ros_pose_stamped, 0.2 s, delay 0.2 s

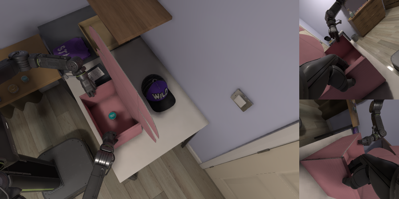R 500 -191 159, 54 2 -84, -2 100 1, 8, tips 13 27 104, 21 48 105, 6 48 106, -9 36 47, -18 35 43. L 497 122 140, 1 -8 -100, -3 100 -8, 8, tips 13 -26 103, 19 -46 104, 4 -47 104, -9 -36 47, -18 -35 42. Base. Camera 532 -481 1169, 22 35 -91, 85 -52 0
right_pose: {position: {x: 0.4996, y: -0.1914, z: 0.1590}, orientation: {x: -0.010, y: 0.960, z: 0.006, w: 0.279}}
right_gripper: {position: 0.0084}
right_thumb: {thumb_x: 0.0129, thumb_y: 0.0266, thumb_z: 0.1045}
right_index: {index_x: 0.0209, index_y: 0.0477, index_z: 0.1052}
right_middle: {middle_x: 0.0061, middle_y: 0.0475, middle_z: 0.1058}
right_ring: {ring_x: -0.0087, ring_y: 0.0358, ring_z: 0.0471}
right_little: {little_x: -0.0181, little_y: 0.0351, little_z: 0.0428}
left_pose: {position: {x: 0.4968, y: 0.1217, z: 0.1402}, orientation: {x: -0.013, y: 0.999, z: -0.038, w: 0.004}}
left_gripper: {position: 0.0083}
left_thumb: {thumb_x: 0.0128, thumb_y: -0.0257, thumb_z: 0.1029}
left_index: {index_x: 0.0187, index_y: -0.0464, index_z: 0.1041}
left_middle: {middle_x: 0.0045, middle_y: -0.0466, middle_z: 0.1040}
left_ring: {ring_x: -0.0090, ring_y: -0.0363, ring_z: 0.0471}
left_little: {little_x: -0.0184, little_y: -0.0350, little_z: 0.0425}
base: {forward: 0.0000, left: 0.0000, turn_left: 0.000}

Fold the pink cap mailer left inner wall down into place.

right_pose: {position: {x: 0.4977, y: -0.1898, z: 0.1585}, orientation: {x: -0.011, y: 0.961, z: 0.006, w: 0.278}}
right_gripper: {position: 0.0000}
right_thumb: {thumb_x: 0.0137, thumb_y: 0.0399, thumb_z: 0.1003}
right_index: {index_x: 0.0194, index_y: 0.0419, index_z: 0.1032}
right_middle: {middle_x: 0.0050, middle_y: 0.0389, middle_z: 0.1015}
right_ring: {ring_x: -0.0088, ring_y: 0.0361, ring_z: 0.0470}
right_little: {little_x: -0.0172, little_y: 0.0342, little_z: 0.0433}
left_pose: {position: {x: 0.4945, y: 0.1197, z: 0.1366}, orientation: {x: -0.008, y: 0.999, z: -0.041, w: 0.001}}
left_gripper: {position: 0.0000}
left_thumb: {thumb_x: 0.0147, thumb_y: -0.0383, thumb_z: 0.0990}
left_index: {index_x: 0.0178, index_y: -0.0399, index_z: 0.1015}
left_middle: {middle_x: 0.0044, middle_y: -0.0400, middle_z: 0.1010}
left_ring: {ring_x: -0.0091, ring_y: -0.0363, ring_z: 0.0471}
left_little: {little_x: -0.0181, little_y: -0.0350, little_z: 0.0425}
base: {forward: -0.0001, left: 0.0000, turn_left: 0.000}
